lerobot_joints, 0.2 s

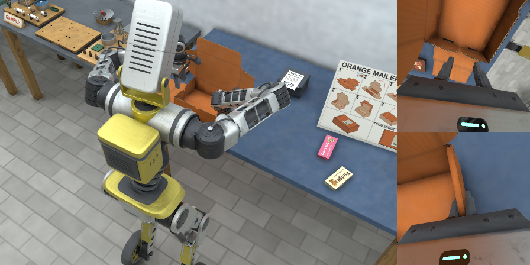R joints 92 22 -125 106 44 -61 109, 478 -88 27, 53 -2 -85, -6 -100 -1, 9. L joints 66 36 -66 93 72 -100 -34, 473 169 110, 0 -1 -100, -100 -7 1, 46. Torso joints 415. Base. Camera -628 -593 1285, 56 34 -75, 51 -86 -1
{"right_j1.pos": 91.7, "right_j2.pos": 22.0, "right_j3.pos": -125.3, "right_j4.pos": 105.7, "right_j5.pos": 44.2, "right_j6.pos": -61.1, "right_j7.pos": 109.1, "right_grip.pos": 8, "left_j1.pos": 66.4, "left_j2.pos": 35.9, "left_j3.pos": -66.5, "left_j4.pos": 93.3, "left_j5.pos": 71.9, "left_j6.pos": -99.7, "left_j7.pos": -34.3, "left_grip.pos": 42, "t1.pos": 415.4, "forward.pos": 0.0, "left.pos": 0.0, "turn_left.pos": 0.0}

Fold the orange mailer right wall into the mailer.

{"right_j1.pos": 91.2, "right_j2.pos": 22.2, "right_j3.pos": -125.6, "right_j4.pos": 105.2, "right_j5.pos": 43.9, "right_j6.pos": -61.1, "right_j7.pos": 109.1, "right_grip.pos": 4, "left_j1.pos": 65.1, "left_j2.pos": 38.1, "left_j3.pos": -64.1, "left_j4.pos": 92.6, "left_j5.pos": 72.2, "left_j6.pos": -99.9, "left_j7.pos": -23.6, "left_grip.pos": 42, "t1.pos": 415.3, "forward.pos": 0.0, "left.pos": 0.0, "turn_left.pos": 0.0}
